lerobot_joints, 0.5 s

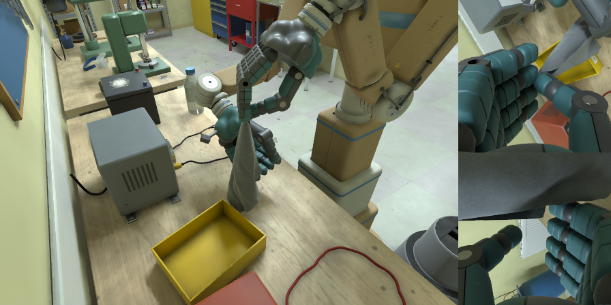R joints 29 -7 64 55 -94 95, 480 109 1035, -22 84 -50, 4 -51 -86, 33, tips 0 -31 181, 43 28 184, 14 28 184, -14 28 184, -43 28 184. L joints 25 -4 126 5 -111 -19, 550 129 1237, 59 -21 -78, -66 44 -62, 0, tips 0 13 181, 43 -6 184, 14 -6 184, -14 -6 184, -43 -6 184. Torso joints 747. Camera 823 552 1514, -36 -69 -63, -87 50 -6
{"right_j1.pos": 28.6, "right_j2.pos": -7.4, "right_j3.pos": 64.4, "right_j4.pos": 55.2, "right_j5.pos": -93.6, "right_j6.pos": 95.0, "right_grip.pos": 21, "right_thumb_x.pos": 0.0, "right_thumb_y.pos": -30.8, "right_thumb_z.pos": 180.7, "right_index_x.pos": 42.7, "right_index_y.pos": 27.9, "right_index_z.pos": 183.7, "right_middle_x.pos": 14.2, "right_middle_y.pos": 27.9, "right_middle_z.pos": 183.7, "right_ring_x.pos": -14.2, "right_ring_y.pos": 27.9, "right_ring_z.pos": 183.7, "right_little_x.pos": -42.7, "right_little_y.pos": 27.9, "right_little_z.pos": 183.7, "left_j1.pos": 24.7, "left_j2.pos": -4.4, "left_j3.pos": 126.1, "left_j4.pos": 5.0, "left_j5.pos": -111.2, "left_j6.pos": -19.3, "left_grip.pos": 0, "left_thumb_x.pos": 0.0, "left_thumb_y.pos": 12.9, "left_thumb_z.pos": 181.0, "left_index_x.pos": 42.7, "left_index_y.pos": -6.0, "left_index_z.pos": 184.3, "left_middle_x.pos": 14.2, "left_middle_y.pos": -6.0, "left_middle_z.pos": 184.3, "left_ring_x.pos": -14.2, "left_ring_y.pos": -6.0, "left_ring_z.pos": 184.3, "left_little_x.pos": -42.7, "left_little_y.pos": -6.0, "left_little_z.pos": 184.3, "t1.pos": 746.8}

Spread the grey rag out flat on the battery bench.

{"right_j1.pos": 29.0, "right_j2.pos": -7.2, "right_j3.pos": 63.7, "right_j4.pos": 55.4, "right_j5.pos": -93.3, "right_j6.pos": 92.2, "right_grip.pos": 21, "right_thumb_x.pos": 0.0, "right_thumb_y.pos": -31.0, "right_thumb_z.pos": 180.6, "right_index_x.pos": 42.7, "right_index_y.pos": 26.9, "right_index_z.pos": 183.7, "right_middle_x.pos": 14.2, "right_middle_y.pos": 26.9, "right_middle_z.pos": 183.7, "right_ring_x.pos": -14.2, "right_ring_y.pos": 26.9, "right_ring_z.pos": 183.7, "right_little_x.pos": -42.7, "right_little_y.pos": 26.9, "right_little_z.pos": 183.7, "left_j1.pos": 24.7, "left_j2.pos": -4.4, "left_j3.pos": 126.1, "left_j4.pos": 5.0, "left_j5.pos": -111.2, "left_j6.pos": -19.3, "left_grip.pos": 0, "left_thumb_x.pos": 0.0, "left_thumb_y.pos": 2.9, "left_thumb_z.pos": 176.9, "left_index_x.pos": 42.7, "left_index_y.pos": -1.1, "left_index_z.pos": 182.3, "left_middle_x.pos": 14.2, "left_middle_y.pos": -1.1, "left_middle_z.pos": 182.3, "left_ring_x.pos": -14.2, "left_ring_y.pos": -1.1, "left_ring_z.pos": 182.3, "left_little_x.pos": -42.7, "left_little_y.pos": -1.1, "left_little_z.pos": 182.3, "t1.pos": 746.8}
